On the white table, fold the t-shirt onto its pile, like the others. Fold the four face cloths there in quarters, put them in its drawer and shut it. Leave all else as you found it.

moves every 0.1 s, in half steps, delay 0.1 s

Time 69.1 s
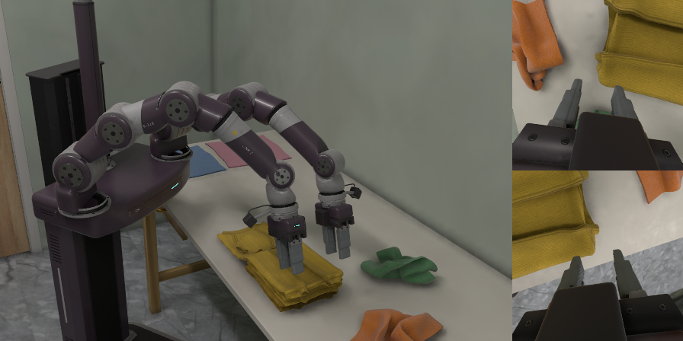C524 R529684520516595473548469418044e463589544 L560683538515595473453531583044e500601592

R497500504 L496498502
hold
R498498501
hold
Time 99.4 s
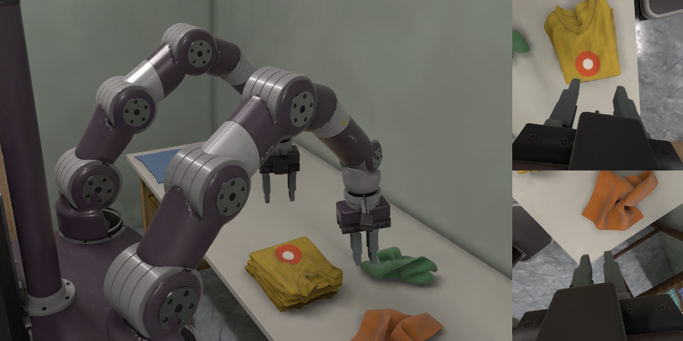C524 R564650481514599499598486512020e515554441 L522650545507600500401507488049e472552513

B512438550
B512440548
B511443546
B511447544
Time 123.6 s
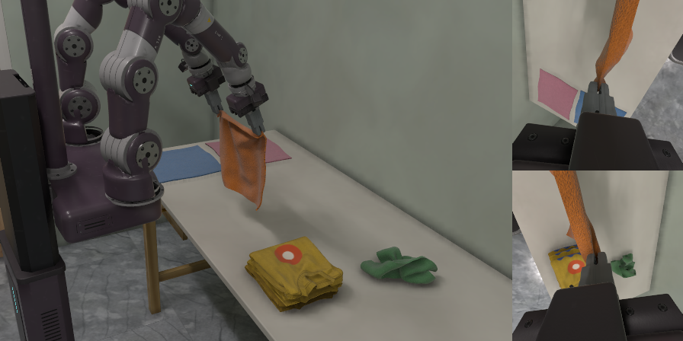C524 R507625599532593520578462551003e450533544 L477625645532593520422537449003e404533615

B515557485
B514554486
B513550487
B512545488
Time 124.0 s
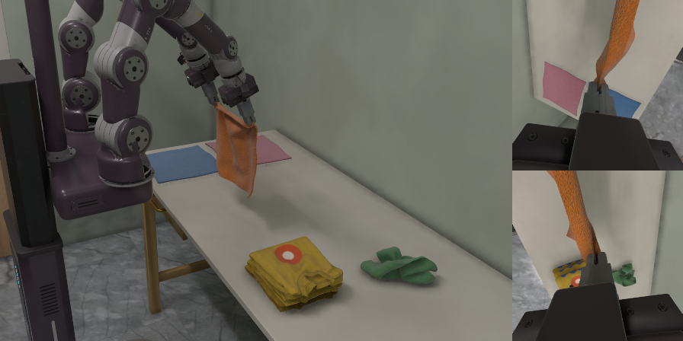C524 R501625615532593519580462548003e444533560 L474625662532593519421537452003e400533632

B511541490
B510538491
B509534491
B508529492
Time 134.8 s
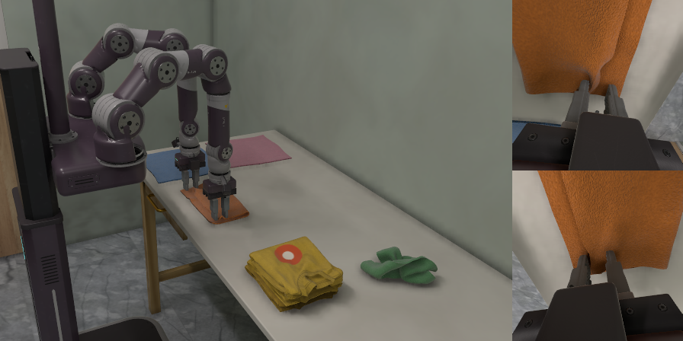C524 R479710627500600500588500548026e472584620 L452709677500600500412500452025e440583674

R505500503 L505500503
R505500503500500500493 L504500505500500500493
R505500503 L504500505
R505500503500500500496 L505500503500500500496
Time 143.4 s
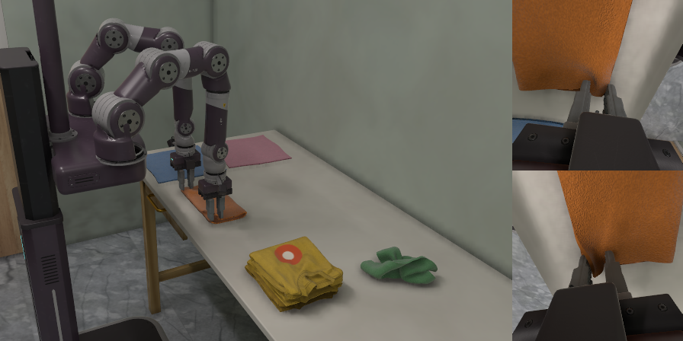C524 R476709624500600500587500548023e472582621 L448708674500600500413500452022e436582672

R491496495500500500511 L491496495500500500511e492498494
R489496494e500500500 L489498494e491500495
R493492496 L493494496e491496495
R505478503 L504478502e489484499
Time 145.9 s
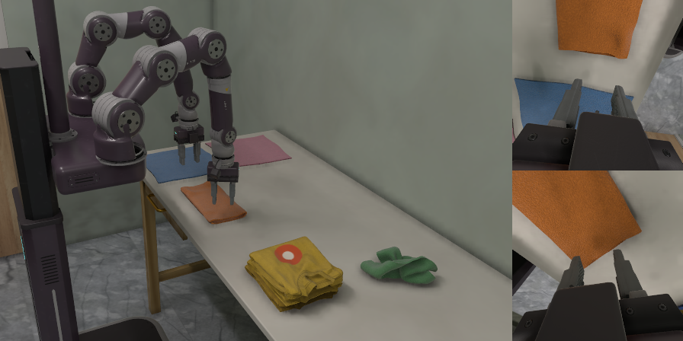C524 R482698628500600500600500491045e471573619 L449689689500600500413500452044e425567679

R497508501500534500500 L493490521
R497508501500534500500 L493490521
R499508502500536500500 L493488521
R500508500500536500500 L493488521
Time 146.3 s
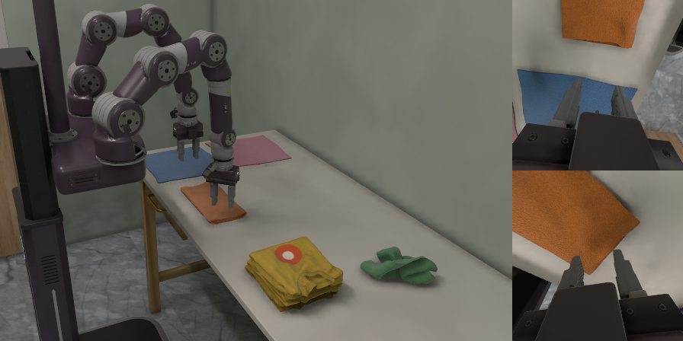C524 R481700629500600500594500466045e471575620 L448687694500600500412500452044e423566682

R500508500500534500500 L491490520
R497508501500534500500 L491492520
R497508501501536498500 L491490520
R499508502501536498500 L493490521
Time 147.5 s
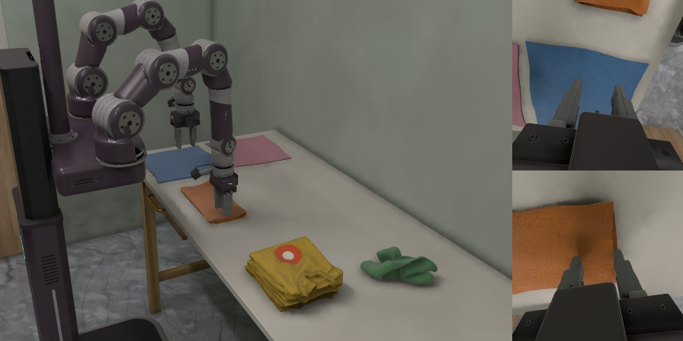C524 R481706630500600500549500413045e471581621 L444682707500600500413500452044e417563689

R497512496 L488492518
R499512497 L486492518
R500510500 L486494518
R498510499 L486494518
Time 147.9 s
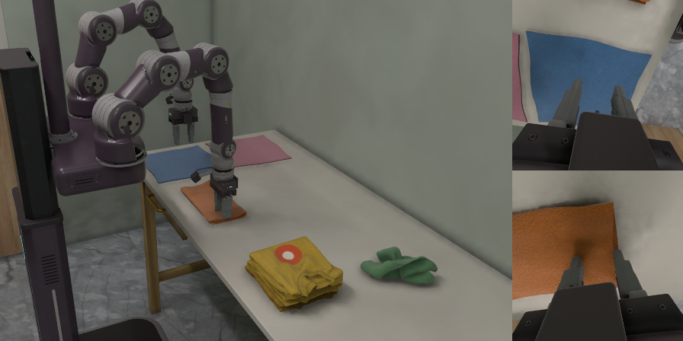C524 R481709630500600500548500412045e472583622 L441681712500600500413500452044e415562691

R498510499 L488492518
R499508497 L492494511
hold
hold
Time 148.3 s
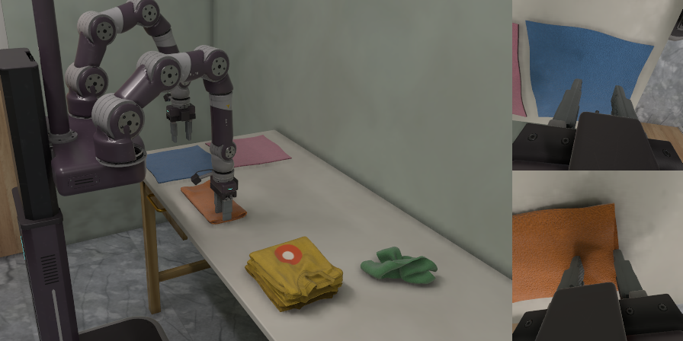C524 R482710630500600500548500412045e473585622 L439680715500600500412500452044e414561693

hold
hold
L501498498
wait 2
L501498498
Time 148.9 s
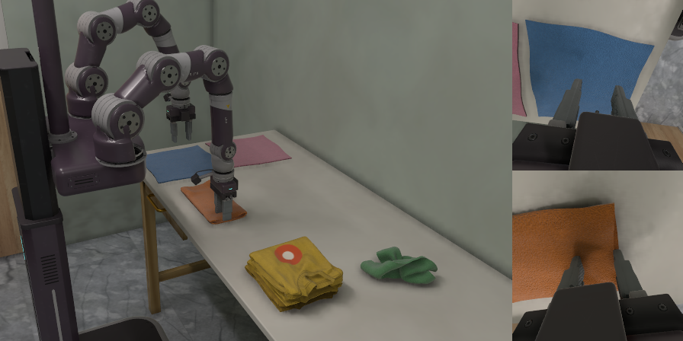C524 R482711630500600500548500412044e473585622 L439680715500600500413500452044e414562693

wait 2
R498496499
R497490501
R495492504
R492498507
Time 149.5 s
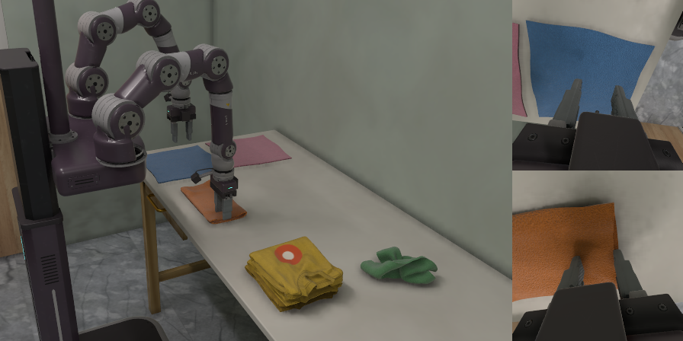C524 R481709630500600500548500412045e472584622 L440680715500600500412500452044e414562693

R493506505
R497512501
R498510499
R498506499501500498494
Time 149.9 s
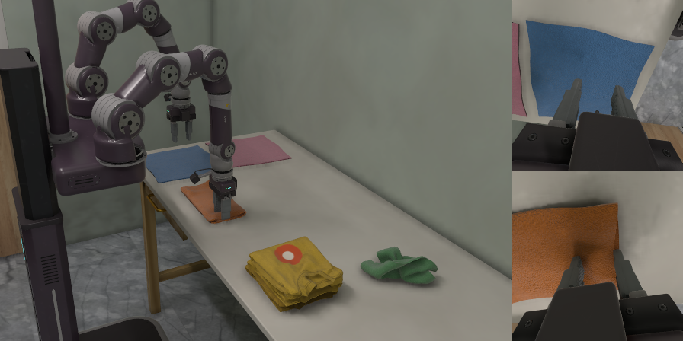C524 R481710631500600500548500412044e472585623 L439680715500600500412500452044e414562693

R496506503
R494506506500500500490
R494506506
R494506506500500500496
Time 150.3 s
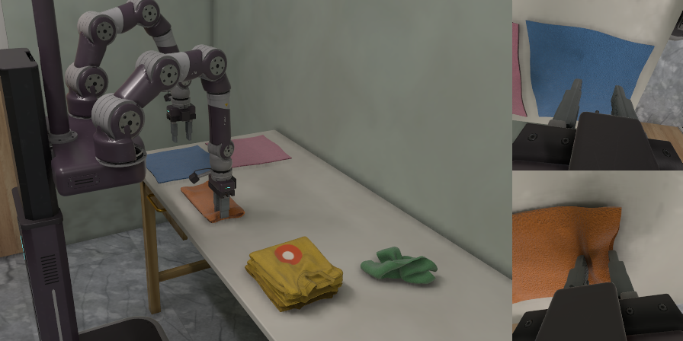C524 R480711632500600500548500412032e471585624 L439680715500600500412500452044e414562693

R494506506
R495506504500500500494
R495506504
R495506504500500500494
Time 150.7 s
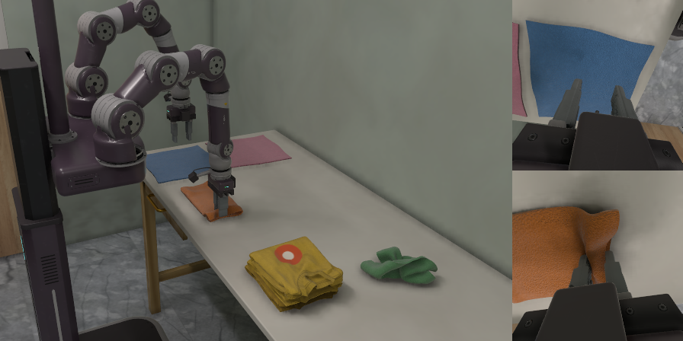C524 R479710634500600500548500412022e470585625 L439680715500600500412500452044e414562693

R494506506
R494506506500500500492
R493506505
R494506503500500500493
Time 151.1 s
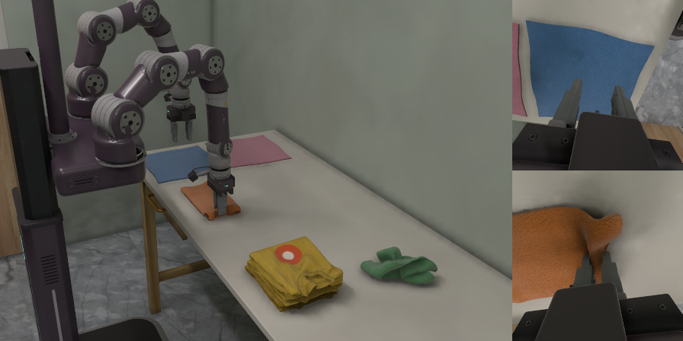C524 R479710635500600500548499412015e469585626 L439680715500600500412500452044e414562693

R494506503
R495506502502500501494
R496506500502498501494
R498506499500500500494
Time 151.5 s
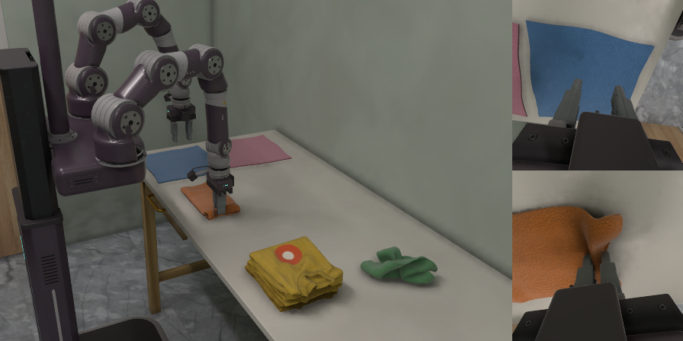C524 R478710636501600500548500412013e469585626 L439680715500600500412500452044e414562693

hold
hold
hold
R496496500498500499500
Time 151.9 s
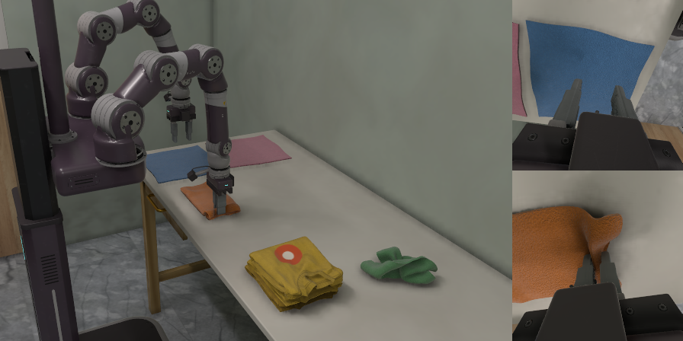C524 R478710636501600500548500412012e469585626 L439680715500600500412500452044e414562693

R495486502495500497500
R495476504493500496500e482482504
R494468506493500496500e482476508 Le500498500
R494468508493500496500
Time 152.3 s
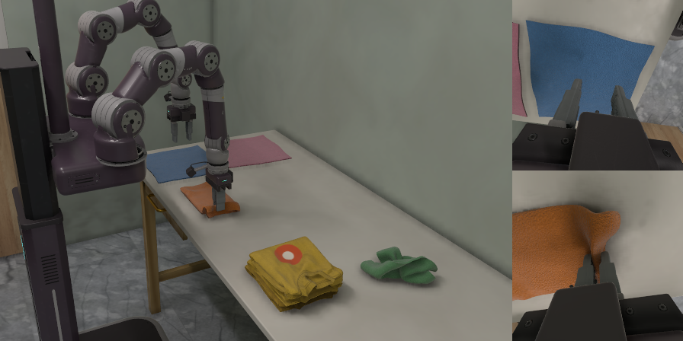C524 R478707637502600496548496412011e466582627 L440679715500600500413500452044e414561693

R492468511491500495500
R489468517491500495500
R487468520491502495500
R485470524490502493500
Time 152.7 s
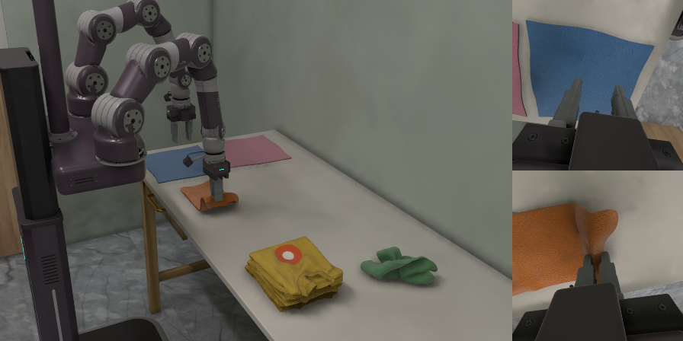C524 R476699641506599489547488413011e459576629 L439680715500600500413500452044e414562693

R482474529490500493500
R481478531489500494500
R482480534489502494500
R479486534489502494500
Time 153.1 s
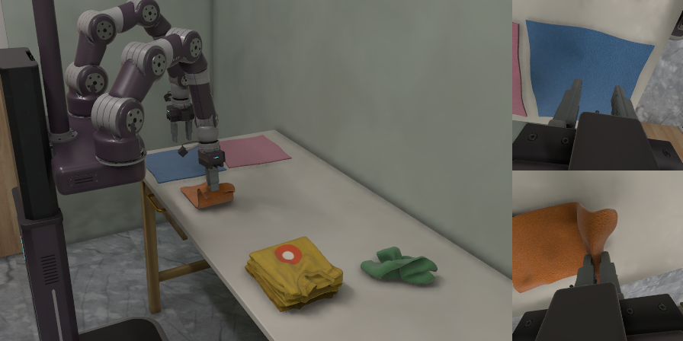C524 R473695646511598483546480413011e453575632 L439680715500600500413500452044e414562693

R479490536489500494500
R478494538489500494500
R478500538489500494500
R479506536492500494500
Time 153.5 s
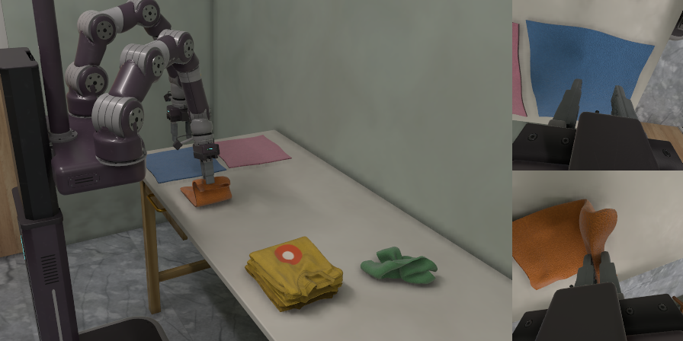C524 R468693655515596474544471415011e447577638 L439680715500600500413500452044e414562693

R479510534492502494500
R480512533492502494500
R483516527491500495500
R485520524491500495500
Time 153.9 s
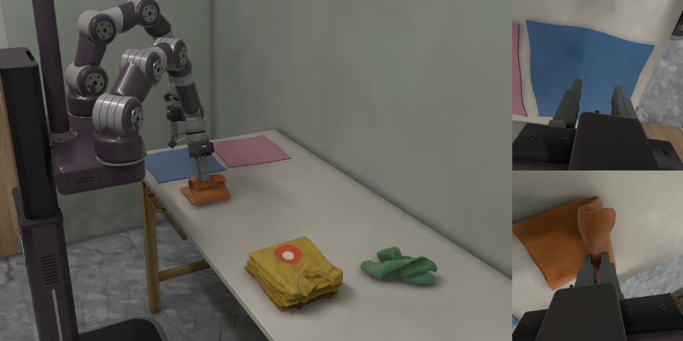C524 R464696662519593468542463417011e442584644 L439680715500600500413500452044e414562693

R486522522492500494500
R490522519494500494500
R491522518494500494500
R492522516495500497500e490536522 Le500502500
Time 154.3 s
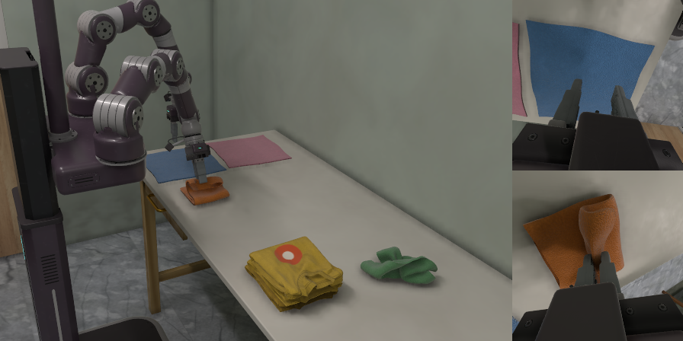C524 R462701668522590461540455420012e438595649 L439680715500600500413500452044e414562693

R492520511495500497500
R494512503
hold
hold
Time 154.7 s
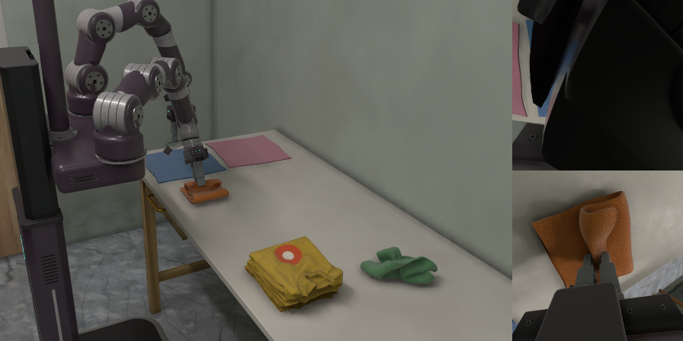C524 R461704670523588459539453421012e437600651 L439680716500600500412500452044e414562692

hold
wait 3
R501498498
hold
hold
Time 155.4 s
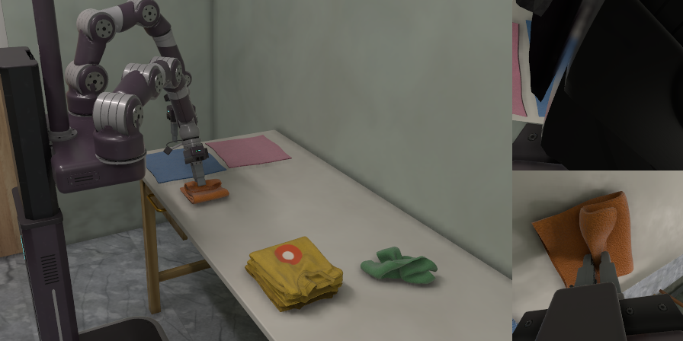C524 R461704670523588459540453421012e437600651 L439680715500600500413500452044e414562692

hold
R498500499507500504510 L491496513
R498498499514500508514 L481494528
R498498499516500508500 L477492535
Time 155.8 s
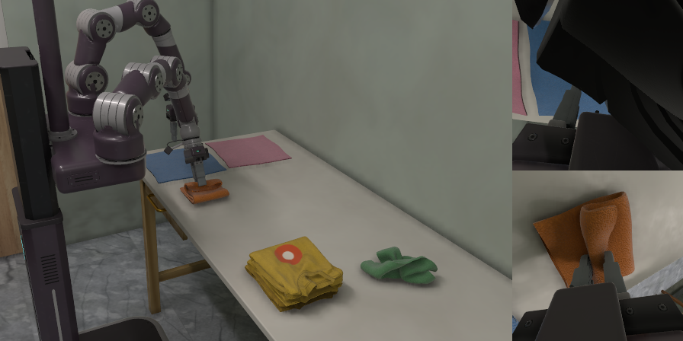C524 R461704670521591463541458419026e438597650 L438679719500600500412500452044e412562694

R499496502516500508513 L478492533
R499498502518500509500 L479494534
R498498499518500509513 L479494534
R497496501517500511500 L478494533
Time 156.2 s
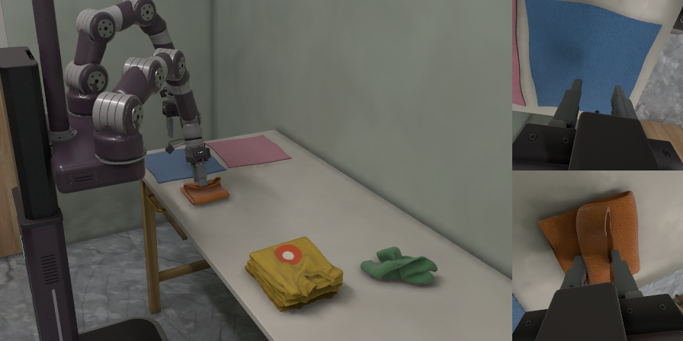C524 R460704671515596475543471415052e440591648 L433678727500600500412500452044e409562698

R497496501515500510513 L478492533
R497496501516500508500 L478492533
R498496499516500508500 L480494533
L486496518
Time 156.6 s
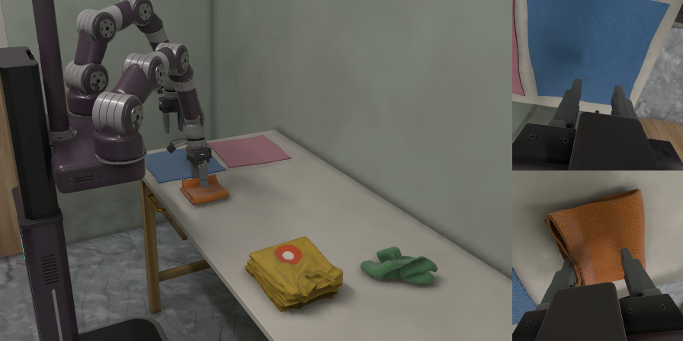C524 R460704671509598485545482412065e443588646 L429677733500600500412500452044e407562701

R501498498504500502500
hold
R499498497
R497498501
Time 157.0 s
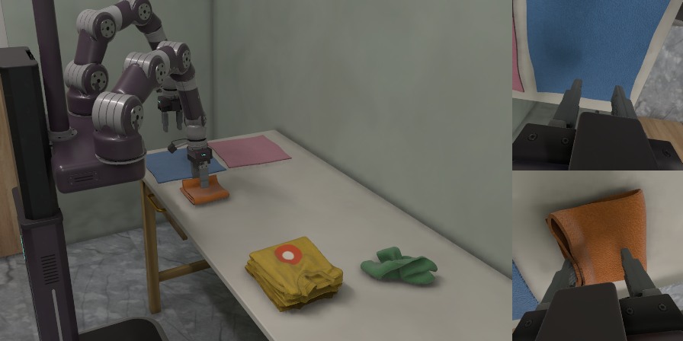C524 R460704671507599488545486412065e444587645 L428677735500600500412500452044e406562702

R492498511502500501500
R483498523504500502500
R481492528505498503500
R482482529505498503500
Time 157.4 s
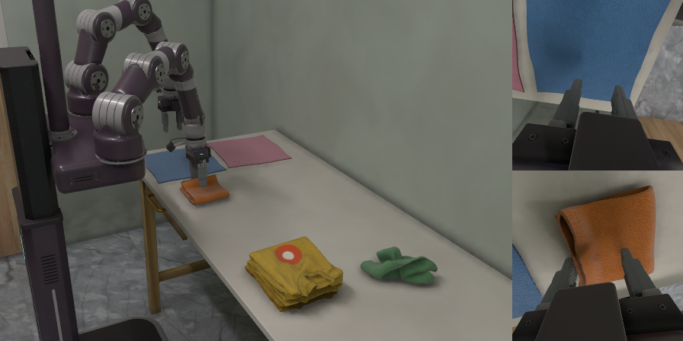C524 R458703676506599490545488412065e442587646 L428677735500600500412500452044e406562702

R486466522505498503500
R492454514505498503500
R501446503506498506500
R509448491506498506500
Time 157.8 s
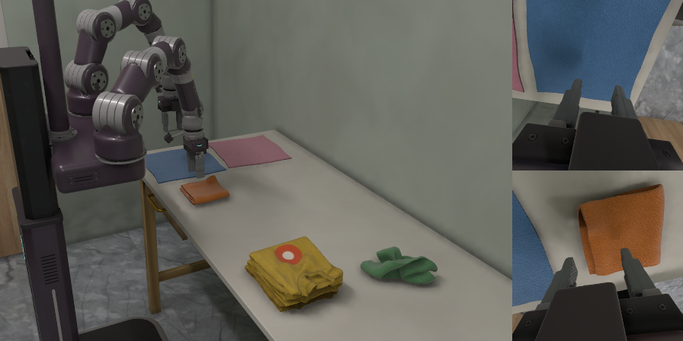C524 R456696679505600493547492412065e441583646 L428677735500600500412500452044e406562702

R515454481505498503500
R517460473504498502500
R520466467503496504500
R523470465504498505500
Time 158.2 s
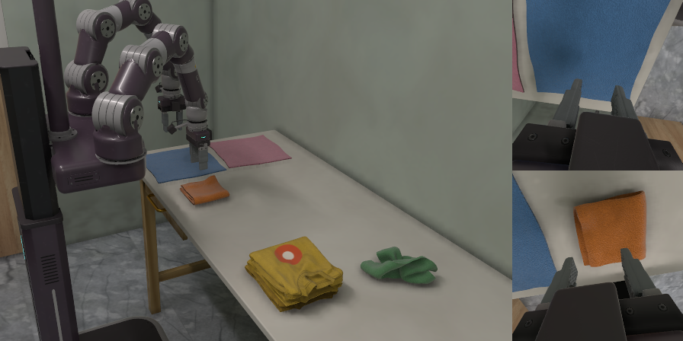C524 R459687675502600497549496413065e443573641 L428677735500600500412500452044e406562702

R521476466504498502500
R519482469504498502500
R510488481
hold
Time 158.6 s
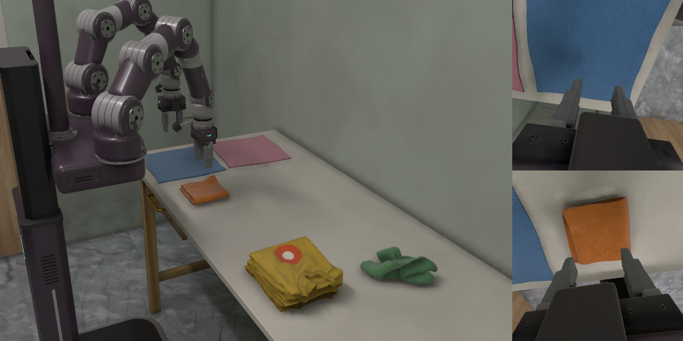C524 R463682669500600500550500413065e447567634 L428677735500600500412500452044e406562702

R499498497
hold
R502498496500498500497 L502498496
R516494488500486500500 L517496482
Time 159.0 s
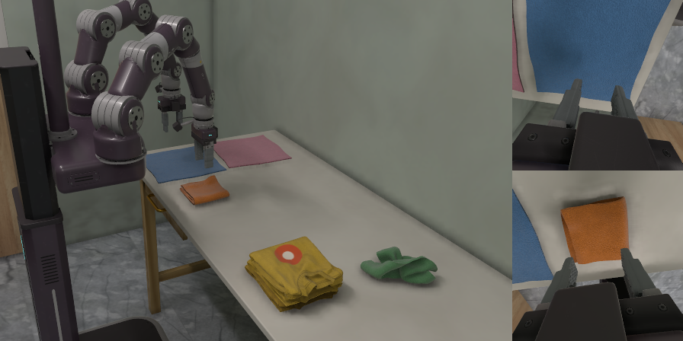C524 R464682669500600500551500414062e447567634 L428677735500600500413500452044e406562702

R529492479500470500500 L534494466
R536490474500464500500 L540492458
R537490472500462500496 L541492456
R536490474499462497500 L540494458
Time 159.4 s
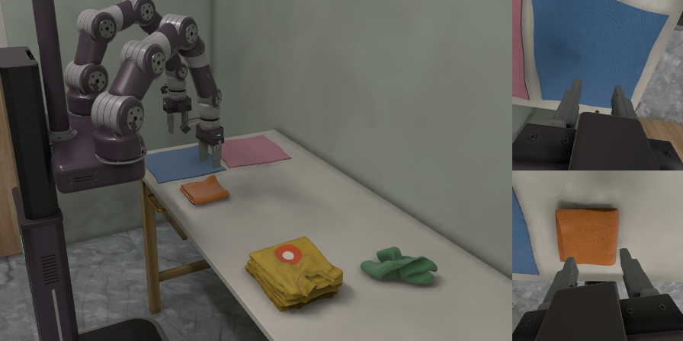C524 R470681665500600500567500426057e450566632 L435676728499600500413500452044e409562699

R536490476499464497500 L539494460
R536490474498464499500 L540494458
R536490474500462500496 L540494458
R538490475500462500500 L541492456499502497500
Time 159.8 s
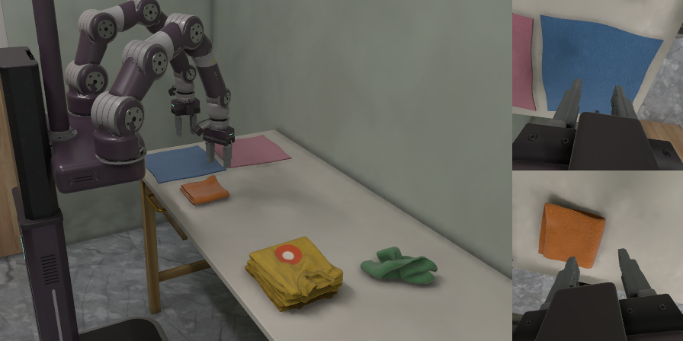C524 R477679660500600500585500447053e455564628 L444676720499600500413500452044e414561694

R538490475500462500500 L543492457499502497497
R536490474498464499500 L542494459
R536490474499464497495 L540494458500500500500
R536490474501462498500 L540494458
